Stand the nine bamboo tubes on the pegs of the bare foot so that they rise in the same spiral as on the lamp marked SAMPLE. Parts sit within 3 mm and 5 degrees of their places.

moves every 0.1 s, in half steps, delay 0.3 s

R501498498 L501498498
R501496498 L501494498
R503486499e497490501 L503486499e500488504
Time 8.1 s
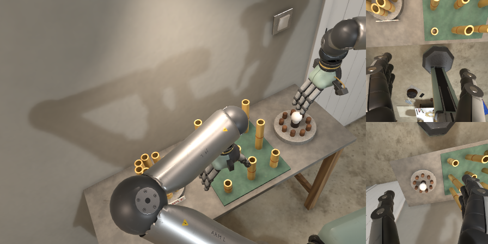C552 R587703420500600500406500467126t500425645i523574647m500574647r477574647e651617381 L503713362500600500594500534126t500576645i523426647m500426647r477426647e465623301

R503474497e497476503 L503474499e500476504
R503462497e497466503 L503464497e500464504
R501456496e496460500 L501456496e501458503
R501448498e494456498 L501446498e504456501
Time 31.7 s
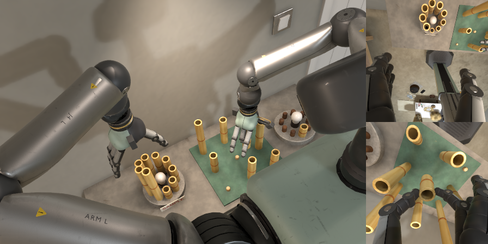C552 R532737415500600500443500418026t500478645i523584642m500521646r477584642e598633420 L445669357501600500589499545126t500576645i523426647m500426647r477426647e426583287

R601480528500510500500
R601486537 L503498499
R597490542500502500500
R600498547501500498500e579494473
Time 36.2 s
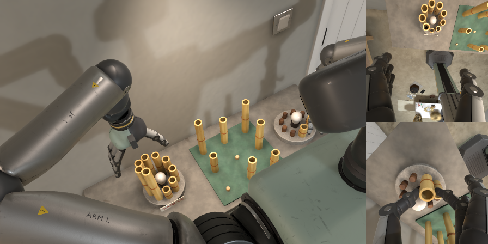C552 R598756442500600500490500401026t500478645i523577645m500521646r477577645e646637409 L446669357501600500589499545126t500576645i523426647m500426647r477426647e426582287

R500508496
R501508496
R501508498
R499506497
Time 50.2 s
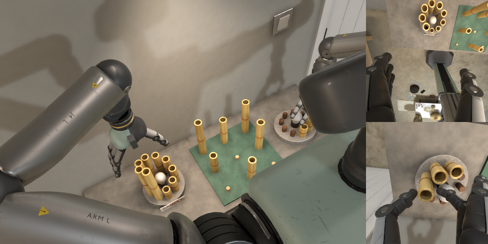C552 R600755452500600500420500440037t500472645i523592638m500526647r477594636e644640410 L446669357501600500589499545126t500576645i523426647m500426647r477426647e426583287

R497460497i500504496m500505500r500502498
R490442492i500502498
R473432485500496500500i500501499
R451430477500492500500r500501500
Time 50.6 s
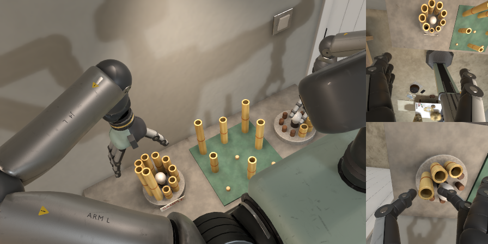C552 R600752452500600500420500440044t500469645i523602630m500530647r477601630e645638409 L446669357501600500589499545126t500576645i523426647m500426647r477426647e426583287

R431442467499490497500
R416454461499488497500e455482523
R411466459500488500500e449482525
R409474458500488500500
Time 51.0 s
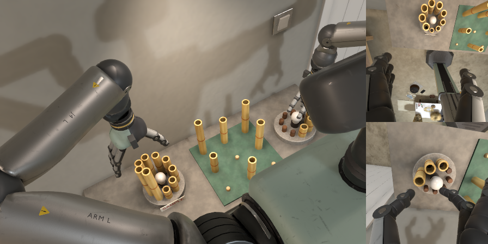C552 R592738448499600500422500437047t500467645i523603629m500532647r477603628e644633410 L446669357501600500589499545126t500576645i523426647m500426647r477426647e426583287

R408480456498486499500
R410484456500486500500
R408490456500486500500
R408496456500488500500
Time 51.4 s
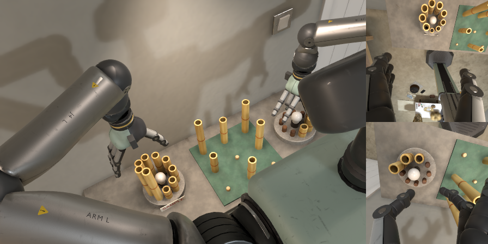C552 R572731440500600500429501430047t500467645i523603629m500532647r477603629e632630415 L446669357501600500589499545126t500576645i523426647m500426647r477426647e426583287

R408500456499488502500e414500518
R407504458499486502500 Le500500504
R407508458500486500500
R408514456500486500500e403512501
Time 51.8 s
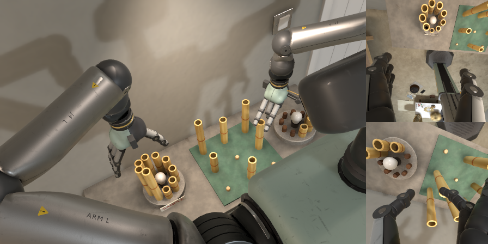C552 R551730431501600500436501423047t500467645i523603629m500532647r477603629e615631419 L446669357501600500589499545126t500576645i523426647m500426647r477426647e426582287

R407516458499486502500
R413526458500488500500
R412530455500488500500
R413532458499488502500
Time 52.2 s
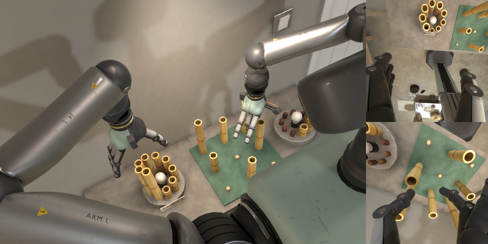C552 R530732422500600500445500416047t500467645i523603629m500532647r477603629e595633420 L445669357501600500589499545126t500576645i523426647m500426647r477426647e426582287

R419536460501488503500
R426534465502490501500
R435530468500490500500
R450524474499492502500
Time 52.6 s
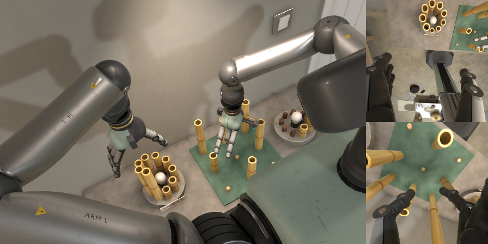C552 R510740413500600499453500412047t500467645i523603629m500532647r477603629e575639415 L445669357501600500589499545126t500576645i523426647m500426647r477426647e426582287

R465518480501494503500e459510478
R477510487e468502483
R488504493
hold
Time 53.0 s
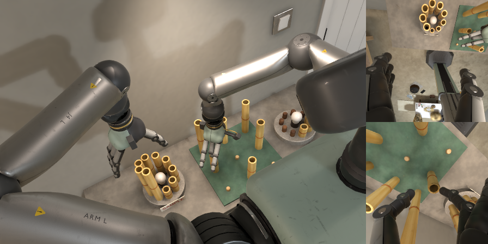C552 R496746407501600499459500409047t500467645i523603629m500532647r477603629e562643409 L445669357501600500589499545126t500576645i523426647m500426647r477426647e426582287

hold
hold
hold
hold
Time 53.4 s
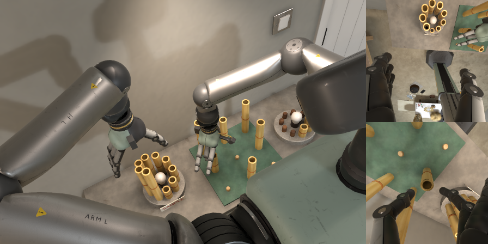C552 R493748406500600500460500408047t500467645i523603629m500532647r477603629e560643408 L445669357501600500589499545126t500576645i523426647m500426647r477426647e426582287

R504500500
R506500500
hold
hold
hold
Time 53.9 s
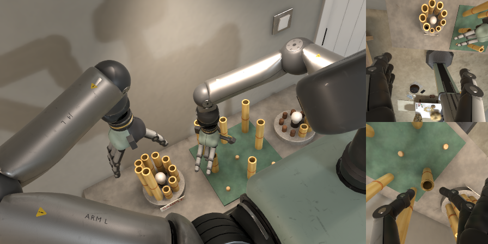C552 R494748406500600500460500408047t500467645i523603629m500532647r477603629e560644408 L445669357501600500589499545126t500576645i523426647m500426647r477426647e426583287

R504504495
R503512493t500501500m500498500
R502520494t500502500i500499501m500495499
R503526497t500506499i500496503m500490498r500497502
R505524498t500502500i500500499m500498500r500499500
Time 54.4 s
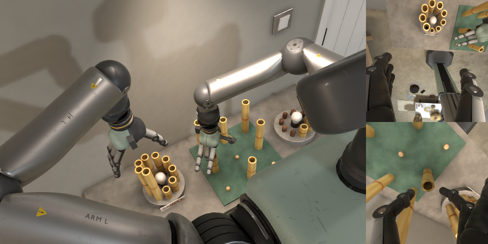C552 R494749405500600500460500408047t500467645i523603629m500532647r477603629e560644408 L445669357501600500589499545126t500576645i523426647m500426647r477426647e426583287

R503518499t500501500i500501499m500499500r500501499
R503510499t500505499i500500501m500493499r500500501
R503504499t500502500i500501499m500498500r500501499
Rt500504501m500497501
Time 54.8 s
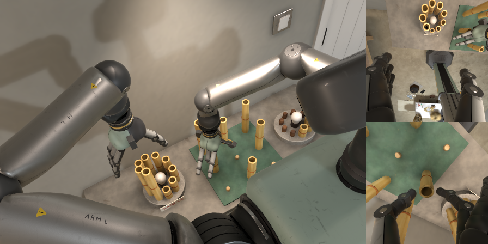C552 R494754405500600500460500408038t500470644i523600630m500526646r477601631e559648406 L445669357501600500589499545126t500576645i523426647m500426647r477426647e426583287

R503500497t500503501m500497501r500501499
Rt500504501
R504500500t500505500m500495500
Rt500502499m500498499
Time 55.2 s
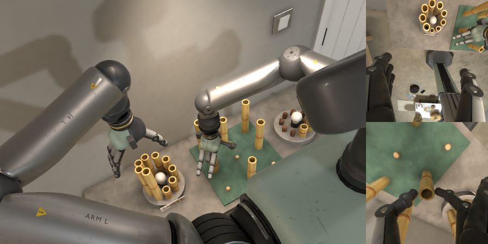C552 R494755405500600500460500408032t500473645i523599632m500523646r477599632e559648406 L445669357501600500589499545126t500576645i523426647m500426647r477426647e426583287

Rt500506498i500503497m500490497r500501499
R503496499t500510496i500499500m500483493r500497502
R503484499t500513496i500496503m500480492r500494505
R504468500i500496503r500494505
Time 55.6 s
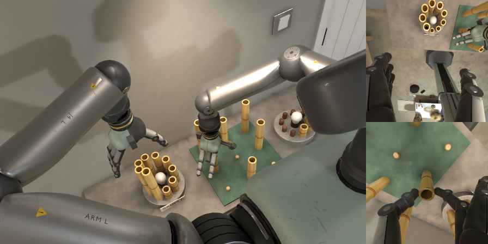C552 R494756405500600500460500408028t500475645i523598633m500521647r477600631e559648406 L445669357501600500589499545126t500576645i523426647m500426647r477426647e426583287

R507448503t500513496i500497502m500481493r500495503
R515434512i500498501r500496503
R531430531r500497502
R548434548i500501499r500495503
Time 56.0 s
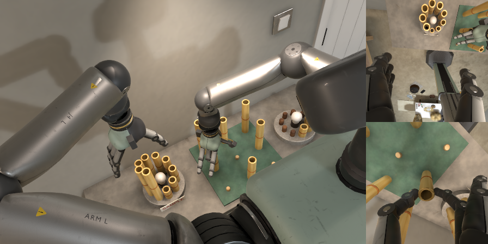C552 R494749405500600500460500408025t500476645i523590639m500519646r477592638e561645408 L445669357501600500589499545126t500576645i523426647m500426647r477426647e426583287

R559446559r500498502e552450527
R568456567r500497501e553442523 Le500500504
R572466569r500497501
R577472568
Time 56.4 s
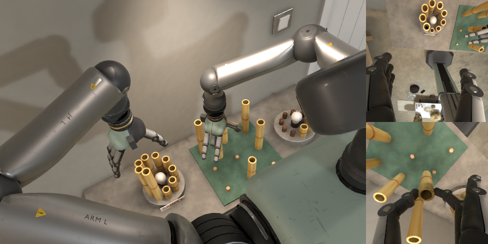C552 R503736415500600500460500408025t500476645i523584643m500519646r477587641e571635414 L445669357501600500589499545126t500576645i523426647m500426647r477426647e426582287

R581480563r500494503
R585486563501502498500
R587492557r500494503
R590496556500500500500e568486507
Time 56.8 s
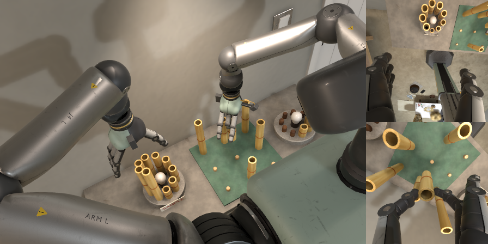C552 R519730430500600500460500408025t500476645i523584643m500519646r477583642e586628419 L445669357501600500589499545126t500576645i523426647m500426647r477426647e426583287

R591500554500498500500
R589504552500496500500
R589506554500496500500
R586508555500494500500
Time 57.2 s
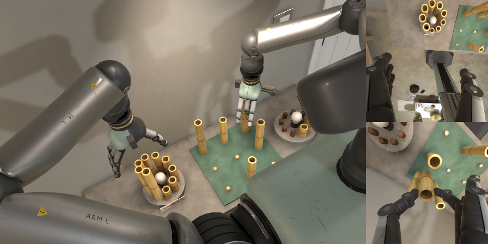C552 R538729442500600500460500408025t500476645i523584643m500519646r477578645e601625420 L446669357501600500589499545126t500576645i523426647m500426647r477426647e426583287

R587510557502494501500
R585510552502494501500
R590512550501494498500
R592514546500494500500
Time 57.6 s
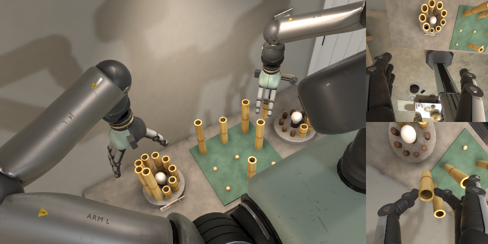C552 R558731455500600500464500407025t500476645i523584643m500519646r477578645e614626420 L446669357501600500589499545126t500576645i523426647m500426647r477426647e426583287

R591514535502494501500
R586516521502496501500
R578516504500496500500
R566516489501494498500
